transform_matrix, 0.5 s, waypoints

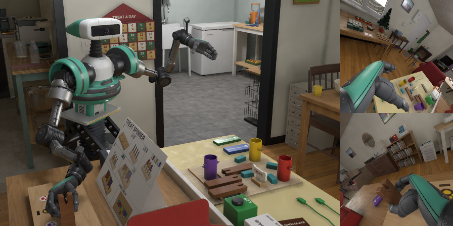R 500 -735 900, 76 -52 -38, -57 -82 0, 39, tips 15 17 124, 23 70 125, 6 70 125, -10 43 56, -22 42 51. L 480 305 1237, 55 -75 -37, -77 -62 13, 96, tips 15 12 123, 21 -106 124, 4 -106 125, -13 -107 122, -28 -104 102. Base. Camera 1346 -1485 1592, -49 81 -32, 86 51 -1
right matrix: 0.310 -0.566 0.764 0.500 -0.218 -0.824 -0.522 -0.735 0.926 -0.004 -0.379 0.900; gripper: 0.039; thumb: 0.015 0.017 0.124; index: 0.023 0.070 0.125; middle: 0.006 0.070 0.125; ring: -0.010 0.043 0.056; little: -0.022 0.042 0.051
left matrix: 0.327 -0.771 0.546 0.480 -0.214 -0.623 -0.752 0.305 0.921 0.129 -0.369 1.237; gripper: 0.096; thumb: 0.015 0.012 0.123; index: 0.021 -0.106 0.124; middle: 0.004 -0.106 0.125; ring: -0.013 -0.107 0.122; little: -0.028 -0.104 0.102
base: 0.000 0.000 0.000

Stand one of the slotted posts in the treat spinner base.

right matrix: 0.303 -0.565 0.768 0.496 -0.229 -0.825 -0.517 -0.730 0.925 -0.020 -0.379 0.904; gripper: 0.042; thumb: 0.015 0.014 0.124; index: 0.023 0.072 0.125; middle: 0.006 0.072 0.125; ring: -0.010 0.042 0.056; little: -0.021 0.042 0.051
left matrix: 0.324 -0.774 0.545 0.480 -0.212 -0.620 -0.755 0.305 0.922 0.129 -0.365 1.237
